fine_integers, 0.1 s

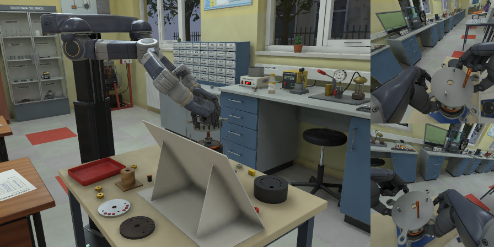R 651 -135 1037, -11 41 -91, 92 39 6, 34, tips 13 13 125, 15 81 126, 6 44 74, -10 41 66, -21 39 59. L 611 -38 1030, 24 -40 -88, -91 -40 -7, 34, tips 13 -13 124, 15 -81 125, 6 -43 74, -10 -40 66, -21 -39 59. Base. Camera 1171 -1107 1360, -51 81 -28, 85 53 -3
65124,-13514,103676,-15193,-23342,-4114,3426,1338,1333,12451,1463,8146,12555,604,4373,7429,-980,4067,6572,-2121,3949,5903,61148,-3833,103043,23812,-15895,6486,3415,1314,-1303,12434,1536,-8088,12523,608,-4347,7425,-956,-3984,6584,-2133,-3883,5936,0,0,0

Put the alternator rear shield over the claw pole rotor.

65079,-12640,103251,-15183,-22640,-3708,1967,2884,2873,12279,1817,6306,12309,602,4391,7358,-983,4067,6564,-2182,3958,5848,61854,-4946,103337,23435,-15888,5887,1873,3415,-3398,12033,1736,-6723,12424,607,-4352,7464,-959,-3975,6580,-2116,-3886,5943,11,-1,2
